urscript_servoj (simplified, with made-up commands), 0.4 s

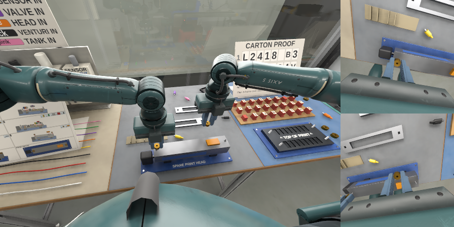R joints 86 50 -87 114 -92 91 -117, 415 -195 927, 0 0 -100, 1 -100 0, 19. L joints 95 16 -100 109 92 -81 93, 357 -1 909, 0 1 -100, -1 -100 -1, 18. Torso joints 368. Base. Head -8 45. Camera 110 -11 1299, 70 -10 -71, -14 -99 0
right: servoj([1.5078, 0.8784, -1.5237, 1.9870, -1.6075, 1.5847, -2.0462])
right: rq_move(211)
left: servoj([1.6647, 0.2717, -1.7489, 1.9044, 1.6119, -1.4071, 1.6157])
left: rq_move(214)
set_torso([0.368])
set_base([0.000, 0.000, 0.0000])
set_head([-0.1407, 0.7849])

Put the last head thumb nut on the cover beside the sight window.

right: rq_move(229)
left: servoj([1.6651, 0.2779, -1.7505, 1.9174, 1.6044, -1.4043, 1.6276])
left: rq_move(232)
set_base([0.000, 0.000, -0.0001])
